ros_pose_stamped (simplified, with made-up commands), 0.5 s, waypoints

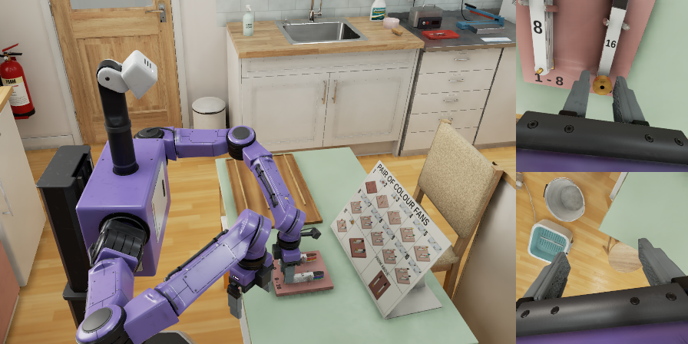R 383 -317 1052, 0 0 -100, 68 74 0, 94. L 496 -54 857, 0 0 -100, 18 -98 0, 33. Base. Camera 372 -1056 1910, 3 83 -56, 100 -3 1
right_pose: {position: {x: 0.3831, y: -0.3165, z: 1.0515}, orientation: {x: 0.364, y: 0.931, z: 0.001, w: 0.001}}
right_gripper: {position: 0.0940}
left_pose: {position: {x: 0.4963, y: -0.0536, z: 0.8567}, orientation: {x: 0.996, y: 0.089, z: 0.002, w: 0.001}}
left_gripper: {position: 0.0334}
base: {forward: 0.0000, left: 0.0000, turn_left: 0.000}

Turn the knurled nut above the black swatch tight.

right_pose: {position: {x: 0.3830, y: -0.3166, z: 1.0519}, orientation: {x: 0.363, y: 0.932, z: -0.003, w: -0.001}}
left_pose: {position: {x: 0.4965, y: -0.0539, z: 0.8578}, orientation: {x: 0.797, y: 0.604, z: 0.002, w: 0.000}}
base: {forward: 0.0002, left: -0.0001, turn_left: 0.001}
